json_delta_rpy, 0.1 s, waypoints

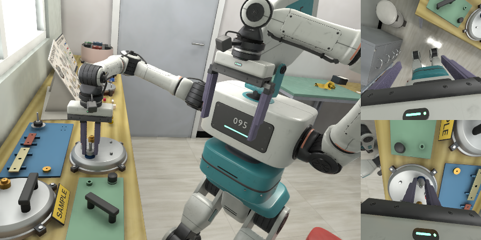R 444 -352 864, 0 0 -100, 79 -61 0, 25. L 303 36 1103, 0 0 -100, 0 -100 0, 128. Base. Camera 839 305 1360, -72 -56 -42, -66 73 16

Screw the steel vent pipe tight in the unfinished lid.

{"right": {"position": {"x": -0.1, "y": 0.0, "z": -0.9}, "rotation": {"roll": 0.0, "pitch": 0.0, "yaw": -1.8}, "grip": 0.26}, "left": {"position": {"x": 0.2, "y": -0.1, "z": -0.2}}, "base": {"forward": 0.3, "left": 0.1, "turn_left": 0.0}}
